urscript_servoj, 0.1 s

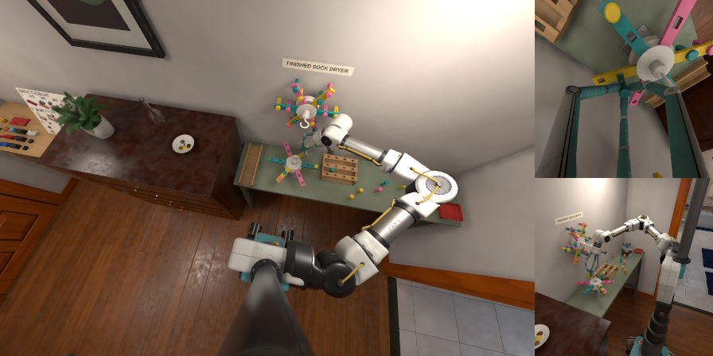R joints 112 43 -113 109 104 -56 -45, 608 -90 977, 12 34 -93, -29 91 29, 17, tips 0 -13 198, 13 8 198, -13 8 199. Torso joints 354. Base. Camera 64 4 1853, 35 8 -93, 21 -98 0
servoj([1.9476, 0.7488, -1.9708, 1.8988, 1.8179, -0.9830, -0.7899])
rq_move(231)
set_thumb([0.000, -0.013, 0.198])
set_index([0.013, 0.008, 0.198])
set_middle([-0.013, 0.008, 0.199])
set_torso([0.354])
set_base([0.000, 0.000, 0.0000])

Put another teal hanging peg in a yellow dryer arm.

servoj([1.9395, 0.7498, -1.9694, 1.8935, 1.8214, -0.9804, -0.7992])
rq_move(253)
set_thumb([0.000, 0.002, 0.193])
set_index([-0.011, -0.004, 0.188])
set_middle([0.009, -0.005, 0.189])
